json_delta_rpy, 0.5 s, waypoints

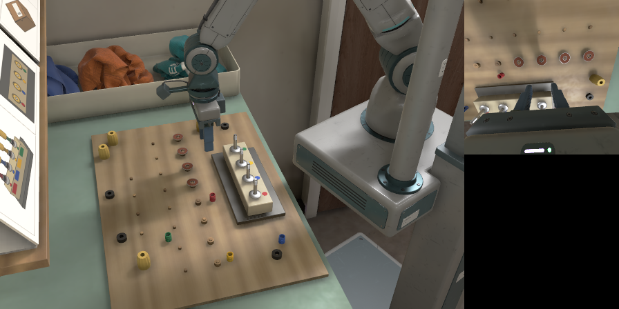R 304 367 92, -2 -1 -100, 93 -36 -1, 38. Base. Camera -543 916 867, 63 -46 -63, -59 -81 0

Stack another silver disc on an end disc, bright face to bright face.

{"arm": {"position": {"x": 131.3, "y": 0.4, "z": -40.6}, "rotation": {"roll": 0.6, "pitch": -0.3, "yaw": 0.0}}, "base": {"forward": 0.1, "left": 0.0, "turn_left": 0.0}}
